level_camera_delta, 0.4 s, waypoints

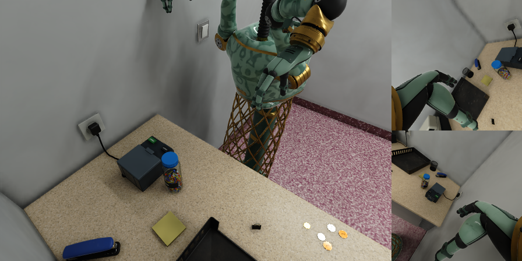R -63 235 868, 21 98 5, -75 20 -63, 81, tips 13 -10 103, 18 89 104, 3 90 105. L 159 300 398, -4 99 -12, 80 10 60, 81, tips 13 8 104, 18 -88 105, 3 -87 105. Camera 1615, -2 71 71, 100 2 0

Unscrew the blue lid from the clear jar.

R516536387498483472500 L461570434476489510499t500499501i500502500m500502500
